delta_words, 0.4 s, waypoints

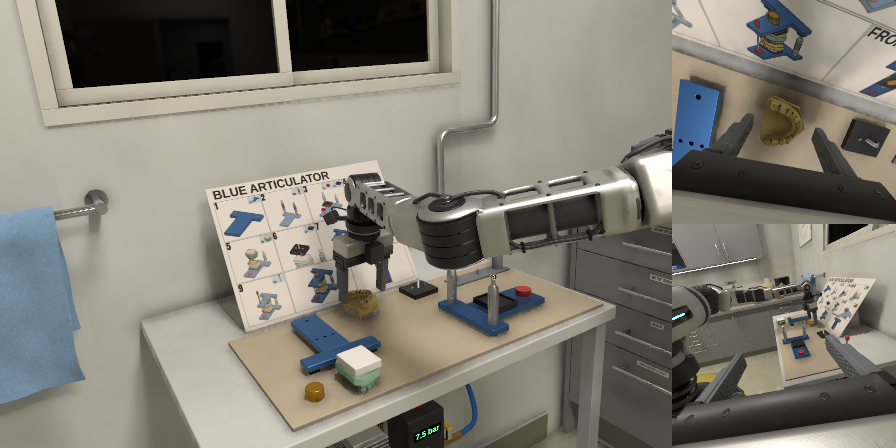R 633 205 1031, -91 15 -38, -39 -6 92, 110. L 20 418 964, -7 99 11, 83 0 55, 81. Base. Camera 474, -2 28 96, 100 8 0

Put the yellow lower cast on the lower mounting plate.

L down 24 away 1 tipaway 0 B500500500
